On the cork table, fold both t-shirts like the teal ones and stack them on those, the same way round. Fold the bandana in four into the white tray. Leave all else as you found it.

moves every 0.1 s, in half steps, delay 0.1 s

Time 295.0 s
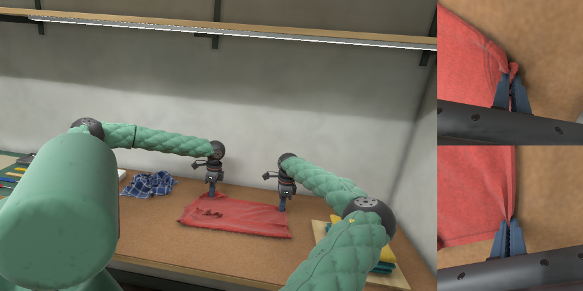C520 R580668518501600500513500599004e595594392 L505667538500600500522500598005e389586491

L501484513502496500500
R501494496 L501484513502496500500
L501484513500496500500
R500494498 L501486513e526504502
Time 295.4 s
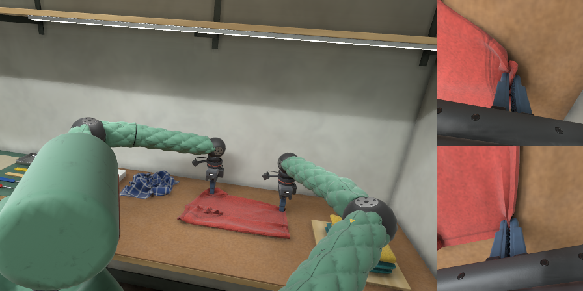C520 R580668518501600500513500599004e596594392 L505665541500600500519500598005e390586491

R500496498 L500490508500498500500e522504501
hold
hold
hold
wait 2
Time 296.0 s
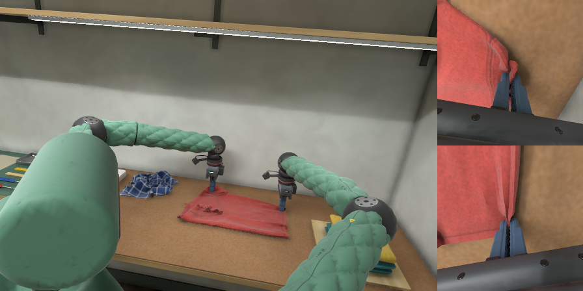C520 R580668518501600500513500599004e596594392 L505664543500600500518500598005e391584490

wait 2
R501492494502500500500 L500484492502500500500
R500486492e492504508 L499472485
R500480490504500501500 L498464481504500499500
R498478489506500499500 L497466479506500499500
R498480489508500500500 L497470477508500500500
